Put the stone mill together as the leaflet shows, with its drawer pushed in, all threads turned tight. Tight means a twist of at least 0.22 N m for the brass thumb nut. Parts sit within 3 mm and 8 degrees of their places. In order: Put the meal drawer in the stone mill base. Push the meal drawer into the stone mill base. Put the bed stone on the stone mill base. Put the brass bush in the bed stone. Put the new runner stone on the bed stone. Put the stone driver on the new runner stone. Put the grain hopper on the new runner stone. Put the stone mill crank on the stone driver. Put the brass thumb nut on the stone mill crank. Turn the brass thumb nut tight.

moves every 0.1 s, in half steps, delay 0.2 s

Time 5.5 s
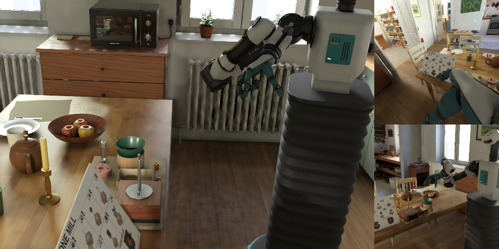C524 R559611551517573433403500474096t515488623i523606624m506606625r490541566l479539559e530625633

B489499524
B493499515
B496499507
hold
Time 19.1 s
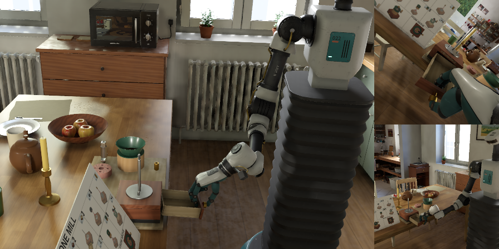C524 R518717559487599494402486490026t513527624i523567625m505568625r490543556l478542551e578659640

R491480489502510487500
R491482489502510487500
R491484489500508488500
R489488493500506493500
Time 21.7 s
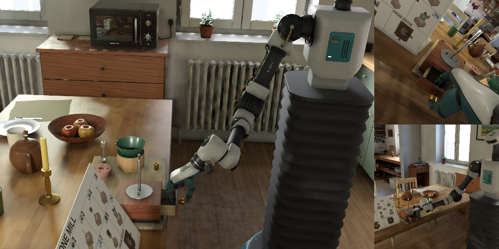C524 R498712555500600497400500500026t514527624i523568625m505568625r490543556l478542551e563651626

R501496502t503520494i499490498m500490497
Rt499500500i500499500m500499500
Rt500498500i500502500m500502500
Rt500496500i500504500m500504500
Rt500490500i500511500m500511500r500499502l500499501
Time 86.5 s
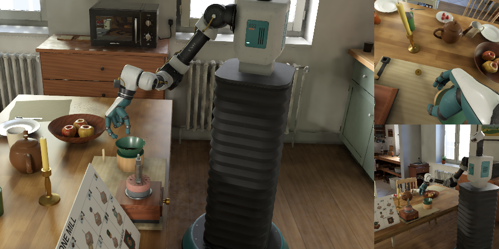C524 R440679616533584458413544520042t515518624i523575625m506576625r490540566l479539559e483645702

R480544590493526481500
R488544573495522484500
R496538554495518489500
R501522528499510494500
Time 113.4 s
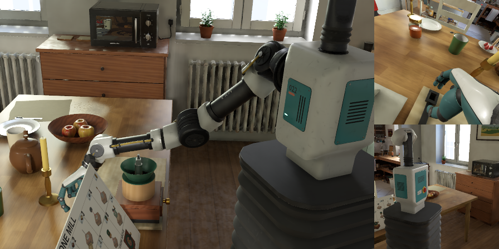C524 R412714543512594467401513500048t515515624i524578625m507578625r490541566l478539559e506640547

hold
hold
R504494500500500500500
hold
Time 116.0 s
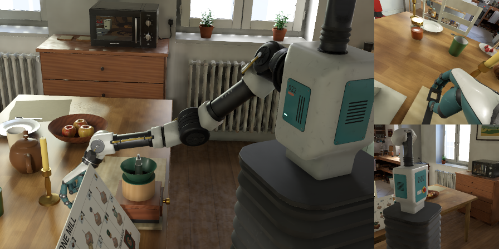C524 R413708545514594468401513494027t514526624i524567625m506569624r490540560l479540554e507639552

R520416537499462498500
R528420534499462498500
R538426528499462498500r499501499l500501499
R545432524499462498500
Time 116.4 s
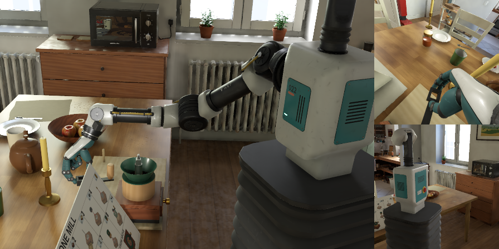C524 R416690554522594473406513469027t514526624i524567625m506569625r490541557l478541552e506632563

R546438519500462500500
R551442514502462499500
R550446509501462497500
R550452505501464497500
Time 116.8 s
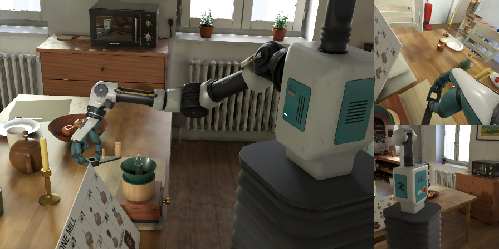C524 R424676559529594481419514443027t514526624i524567625m506569625r490542556l478542551e509626574

R549456500499462498500
R548462499499462498500
R548464494501464497500
R550466490502464499500
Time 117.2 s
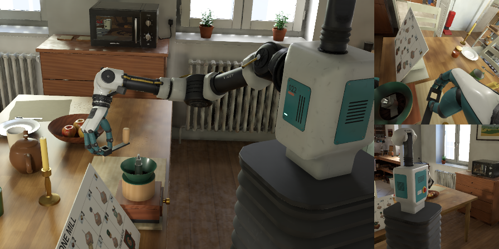C524 R435666561534594491438515423027t514526624i524567625m506569625r490542556l478542551e512620582

R552472485502462499500
R552476482501462497500
R554482481501464497500
R556488480500464500500
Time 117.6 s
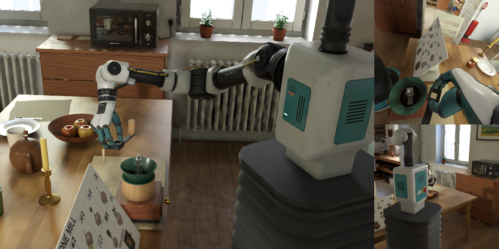C524 R446660560536593502462516409027t514526624i524567625m506569625r490542556l478542551e515616587

R556502480500464500500
R551516480502464499500
R536530485502470499500
R518536491502478499500
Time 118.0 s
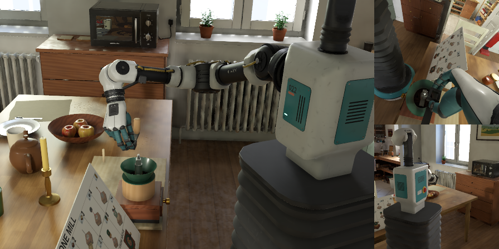C524 R457659556534593512489516402027t514526624i524567625m506569625r490542556l478542551e518613591

R507522496500488500500
R502504496t505521494i498487496r500501499
R502496499
hold
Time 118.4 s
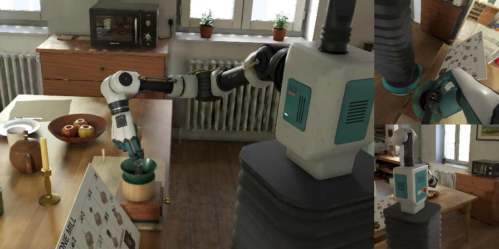C524 R462666554532593518506516402027t514526624i524567625m506569625r490542556l478542551e519619588

R502496499502502499500
R500498500499502494500
R497498502494504490500
R495500503489506486500
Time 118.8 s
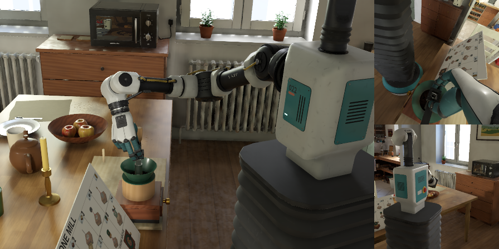C524 R462666554532593518506517402027t515526624i523567625m506569625r490543556l478542551e519619588

R493500504486508485500
R497500502487506487500
R498500501491504489500
R500500500495502491500
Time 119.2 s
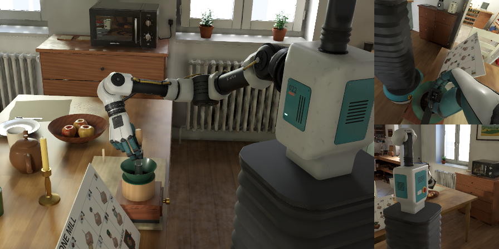C524 R461667555542591508503508400027t515526624i523567625m506569625r490543556l478542551e516622584

R502500499497500495500
R503498498
R506498494m500494499
R508496493
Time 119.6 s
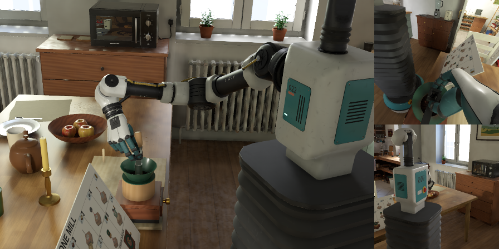C524 R461668555548588502502502400027t515526624i523567625m506569625r490543556l478542551e514624581

R506496494
R505498497504500502500
R505498497505500504500
R505498497507500508500
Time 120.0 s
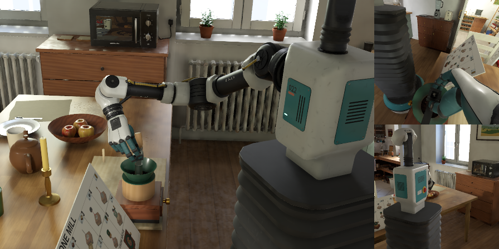C524 R462668554548588502502502400027t514526624i523567625m506569625r490543556l478542551e514624581

R504498495508500509500
R505500497511500510500
R503500498511500510500
R502498499507500508500
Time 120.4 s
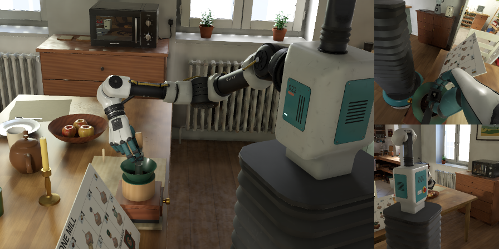C524 R462669554543590506501506400027t514526624i523567625m506569625r490543556l478542551e516623583

R502496499
hold
hold
hold
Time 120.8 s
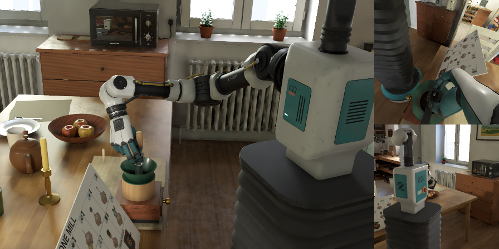C524 R462669554539592511501511401027t514526624i523567625m506569625r490543556l478542551e518622585

hold
R503502498503500505500
R504508500505500509500
R504512500
R504512500
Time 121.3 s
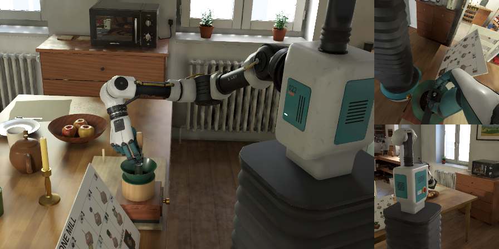C524 R462670554537592512501512401027t515526624i523567625m506569625r490543556l478542551e519622586

R503506501501500502500
R502500499
hold
hold
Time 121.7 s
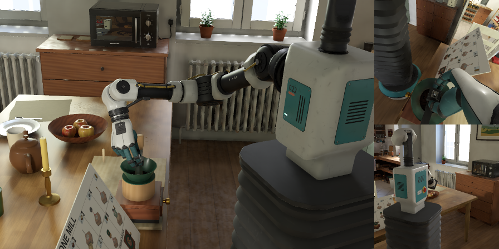C524 R462672554535593512501513401027t515526624i523568625m506570625r490543556l478542551e520622586

Rt502515496i499490498m500495499
Rt501505499i500496499m500498499
R503498501t500499500i500501500m500501500
Rt500497500i500503500m500503500
Rt500495500i499505500m500505500
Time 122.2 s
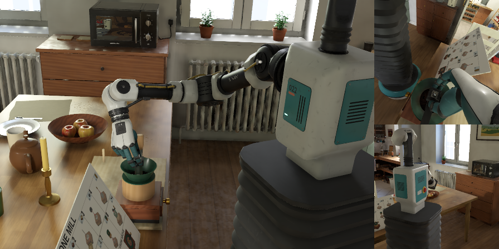C524 R462673554535593513501513401028t515526624i524568626m506570625r490543556l478542551e520622586

Rt500490500i499510500m500510500r500498504l500498504
Rt500492500i500508500m500508500r500499504l500499503
Ri500504500m500503500r500498507l501498506
Rm500499500l501500503
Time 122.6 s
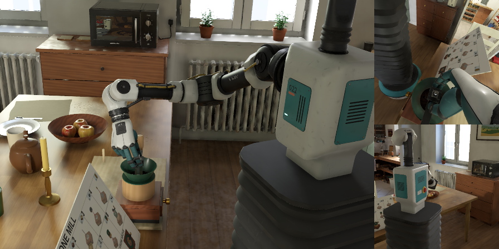C524 R462673555535593513501513401040t515520624i523574626m506576625r490542556l478541551e520622586

Rm500498500r500500504l500500503
Rr500500502l500500502
Rr500500502
R501492497
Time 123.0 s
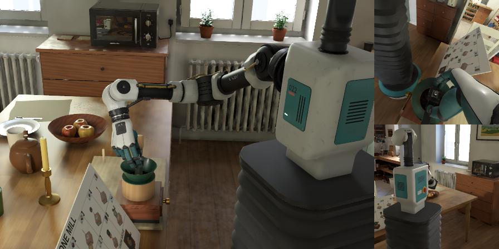C524 R462673555535593513501513401048t515515624i523578626m506579625r490541564l478540557e520622586

R501470497i501500500r500500502l501500501
R498448497
R480448498498510504500
R458466497497520507500
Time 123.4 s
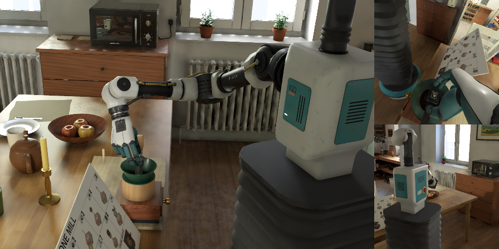C524 R462669555535593513501514401048t515515624i524578626m506579625r490541566l479540559e520621587

R440496497496528509500
R430526496497534511500
R428542497499536510500
R432550497499536510500
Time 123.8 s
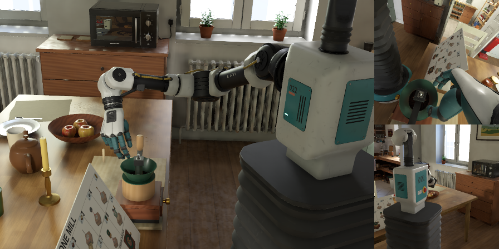C524 R452665554531595505484511402048t515515624i524578626m506579625r490541566l479540559e517619586

R440556494502536511500
R446560496503536512500
R452562494503536512500
R456564494503536510500
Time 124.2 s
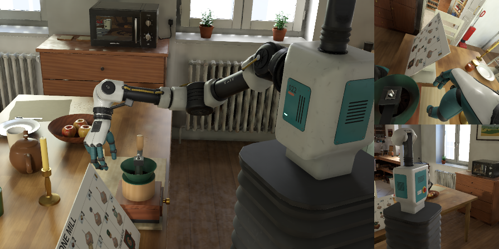C524 R437677553525597497457509410048t515515624i524578626m506579625r490541566l479540559e512626577

R458566493503536510500
R458566493503536510500
R466554495505530509500
R476540496504524507500
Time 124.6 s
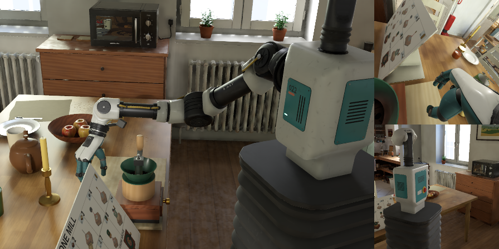C524 R426692552518598493434506425048t515515624i524578626m506579625r490541566l479540559e511632569

R488520496
R498506497501504502500
hold
R504496500
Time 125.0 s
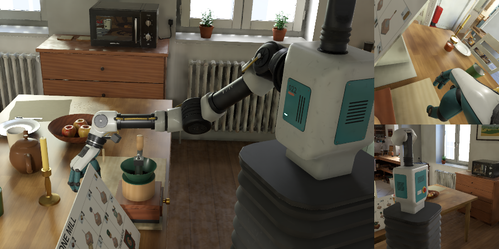C524 R421699551514599492424505435048t515515624i524578626m506579625r490541566l479540559e509636562

hold
hold
B499499501
B497497502
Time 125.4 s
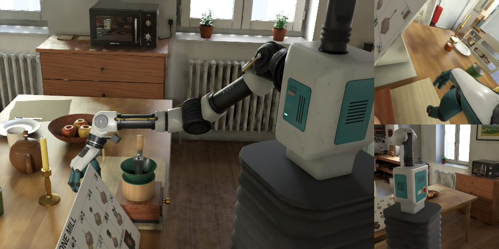C524 R421699552513599493424506436048t515515624i524578626m506579625r490541566l479540559e509636562

B494495504
B492492506
B490490508
B488488510
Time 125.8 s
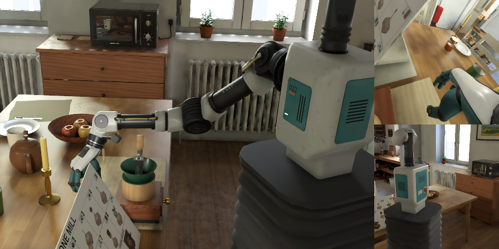C524 R421700552514599493424506435048t515515624i524578626m506579625r490541566l479540559e510636563

B485486512
B483484513
B482483514
B479481516
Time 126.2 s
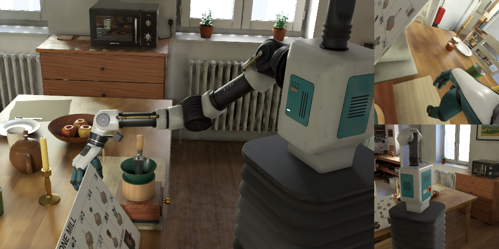C524 R422700555514599493427506432048t515515624i524578626m506579625r490541566l479540559e510636568

B477479518
B477477519
B475475520
B473474521
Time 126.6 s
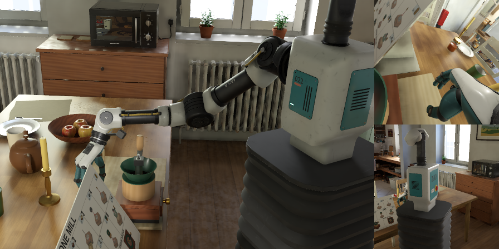C524 R425699558514599494430506429048t515515624i524578626m506579625r490541566l479540559e511636576

B472473522
B471472524
B469471525
B468469525
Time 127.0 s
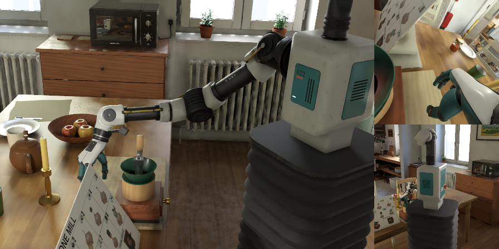C524 R426699563514599495435506424048t515515624i524578626m506579625r490541566l479540559e512636586

B468469525
B467468526
B467468526
B467467527
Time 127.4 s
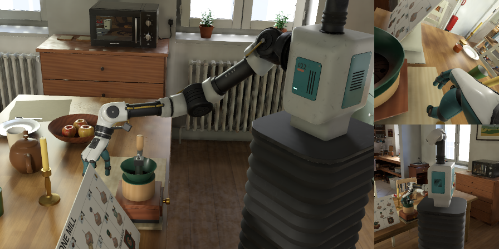C524 R428699569515599496441506419048t515515624i524578626m506579625r490541566l479540559e512636599

B467467527
B466467527
B466467527
B467467527
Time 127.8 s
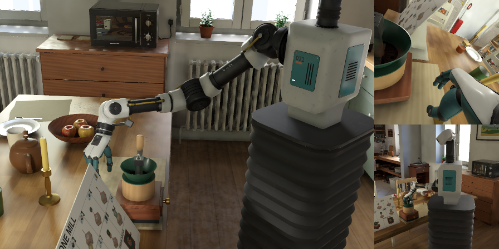C524 R430699576515599497448506415048t515515624i524578626m506579625r490541566l479540559e510636612

B467468526
B467469525
B468469525
B470470524
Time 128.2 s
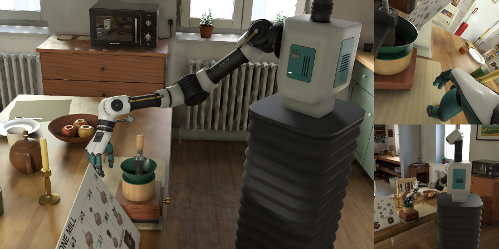C524 R431699582515599498455506411048t515515624i524578626m506579625r490541566l479540559e508636625

B471472523
B472473523
B473474522
B474475520
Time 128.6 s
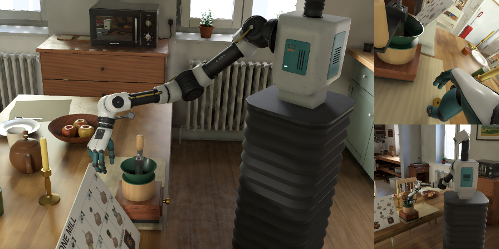C524 R431699589515599500462505408048t515515624i524578626m506579625r490541566l479540559e505636637

B476477519
B478479518
B480480516
B481481515
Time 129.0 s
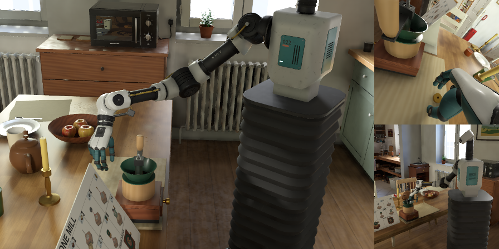C524 R431699593515599500468505405048t515515624i524578626m506579625r490541566l479540559e502636647

B483484513
B485486512
B487488510
B490491508
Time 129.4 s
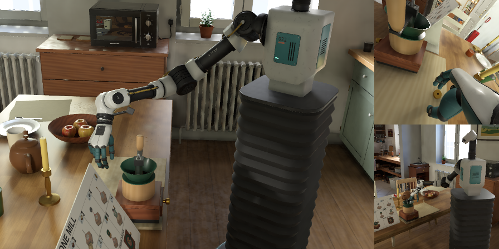C524 R431699597515599501472505404048t515515624i524578626m506579625r490541566l479540559e499636654

B492493507
B494494505
B496496503
hold
